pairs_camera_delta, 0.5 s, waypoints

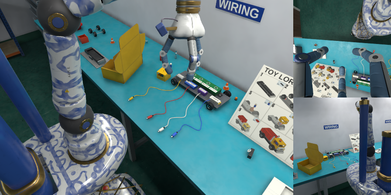R 103 -75 586, 0 92 40, -17 -39 90, 68, tips 0 -48 147, 34 19 147, -34 20 147. Base. Camera 790, -5 -72 -69

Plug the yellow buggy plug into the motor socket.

position x=+24 y=-37 z=+121 rotation rx=-4.5 ry=+8.0 rz=+5.3 grip=-34 thumb thumb_x=+0 thumb_y=+23 thumb_z=-1 index index_x=-13 index_y=-7 index_z=-1 middle middle_x=+13 middle_y=-8 middle_z=-1 | base forward=+0 left=+0 turn_left=+0.0
